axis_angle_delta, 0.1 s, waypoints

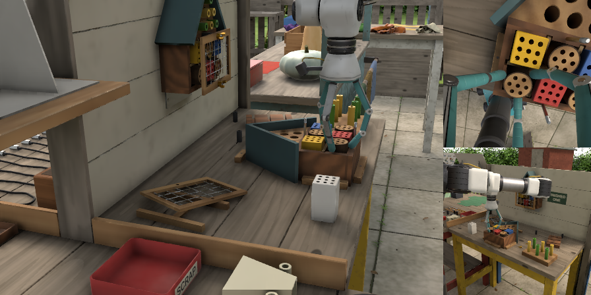R 382 -213 935, -1 1 -100, -67 -74 0, 44, tips 0 -27 199, 25 15 199, -25 16 199. Base. Camera 738 821 1310, -9 -94 -34, -99 10 -2

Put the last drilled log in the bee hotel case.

position: 0.0 0.1 0.0; gripper: 4.8; thumb: 0.0 -0.1 0.0; index: 0.2 0.1 0.0; middle: -0.1 0.1 0.0
base: 0.0 0.0 0.0
